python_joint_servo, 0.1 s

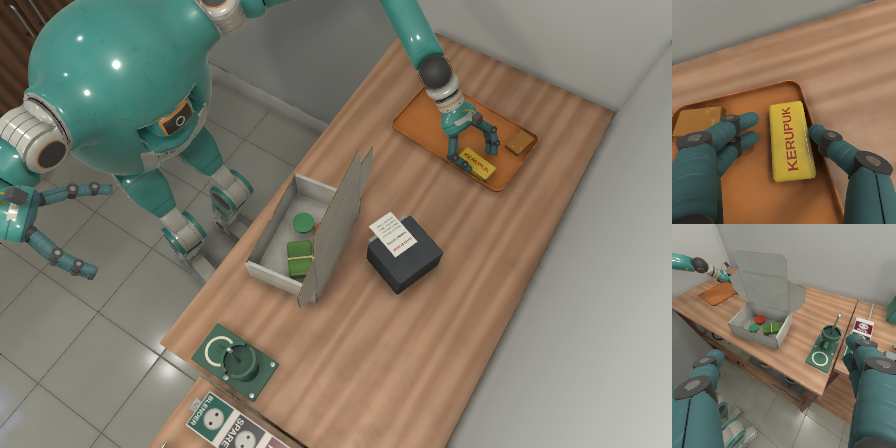R joints 22 80 66 134 -65 83 -77, 362 -278 1126, 62 57 -53, 68 -74 0, 126, tips 0 -75 146, 12 74 147, -12 74 147. L joints 105 89 -97 87 -106 25 -64, 690 446 837, 71 -2 -71, -18 -97 -15, 54, tips 0 36 145, 12 -35 146, -12 -35 146. Torso joints 373. Base. Camera 908 -279 1904, -30 31 -90, 74 67 -1
right.servo_j([0.389, 1.392, 1.151, 2.336, -1.126, 1.449, -1.350])
right.gripper.move(0.126)
right.move_thumb(0.000, -0.075, 0.146)
right.move_index(0.012, 0.074, 0.147)
right.move_middle(-0.012, 0.074, 0.147)
left.servo_j([1.825, 1.551, -1.686, 1.519, -1.849, 0.442, -1.122])
left.gripper.move(0.054)
left.move_thumb(0.000, 0.036, 0.145)
left.move_index(0.012, -0.035, 0.146)
left.move_middle(-0.012, -0.035, 0.146)
torso.move(0.373)
base.move(0.000, 0.000, 0.000)

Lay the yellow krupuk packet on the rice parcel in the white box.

left.servo_j([1.818, 1.557, -1.686, 1.491, -1.787, 0.427, -1.193])
left.gripper.move(0.055)
left.move_thumb(0.000, 0.036, 0.146)
left.move_middle(-0.012, -0.036, 0.146)
